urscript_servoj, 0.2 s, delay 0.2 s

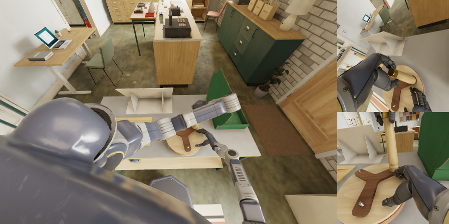R joints 34 18 -64 57 94 -36 -43, 479 31 80, -17 69 -70, 91 38 15, 87, tips 16 -3 125, 21 98 125, 4 99 125, -12 99 121, -28 99 105. L joints -11 46 -33 66 -14 -117 103, 551 88 257, 0 0 -100, -27 -96 0, 32, tips 14 -23 124, 24 -70 125, 6 -70 125, -10 -41 66, -22 -39 60. Torso joints 774. Base. Head 32 54. Camera 118 38 826, 49 31 -82, 53 -85 -1
servoj([0.5956, 0.3181, -1.1208, 0.9907, 1.6338, -0.6360, -0.7450]) # right
rq_move(25) # right
set_thumb([0.016, -0.003, 0.125]) # right
set_index([0.021, 0.098, 0.125]) # right
set_middle([0.004, 0.099, 0.125]) # right
set_ring([-0.012, 0.099, 0.121]) # right
set_little([-0.028, 0.099, 0.105]) # right
servoj([-0.1988, 0.7994, -0.5745, 1.1473, -0.2464, -2.0505, 1.7957]) # left
rq_move(169) # left
set_thumb([0.014, -0.023, 0.124]) # left
set_index([0.024, -0.070, 0.125]) # left
set_middle([0.006, -0.070, 0.125]) # left
set_ring([-0.010, -0.041, 0.066]) # left
set_little([-0.022, -0.039, 0.060]) # left
set_torso([0.774])
set_base([0.000, 0.000, 0.0000])
set_head([0.5569, 0.9407])

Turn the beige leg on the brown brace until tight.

servoj([0.5859, 0.3158, -1.1129, 0.9717, 1.6496, -0.6338, -0.7737]) # right
rq_move(28) # right
set_thumb([0.006, -0.002, 0.124]) # right
set_middle([0.004, 0.098, 0.125]) # right
set_ring([-0.015, 0.094, 0.122]) # right
servoj([-0.1898, 0.7912, -0.5838, 1.1643, -0.2458, -2.0396, 1.7693]) # left
rq_move(205) # left
set_thumb([0.015, -0.029, 0.124]) # left
set_index([0.024, -0.063, 0.125]) # left
set_middle([0.006, -0.062, 0.125]) # left
set_little([-0.021, -0.039, 0.059]) # left
set_base([0.000, 0.000, 0.0004])
set_head([0.5559, 0.9407])
